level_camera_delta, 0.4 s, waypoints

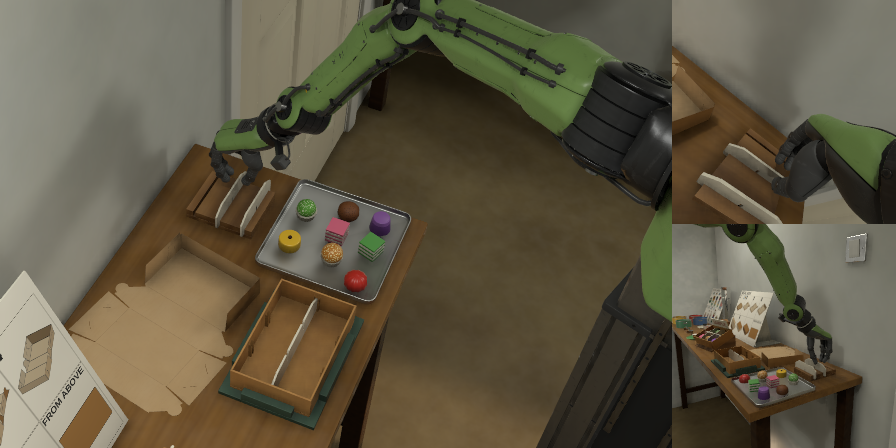R -65 1213 1176, 0 100 9, -93 -3 35, 18, tips 15 30 124, 23 63 126, 6 63 125, -10 40 66. Base. Camera 2074, 6 75 66, 100 -8 0

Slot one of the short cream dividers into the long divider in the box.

R500515500500500503501t500500500i500500500m500500500r500500499 B500500500
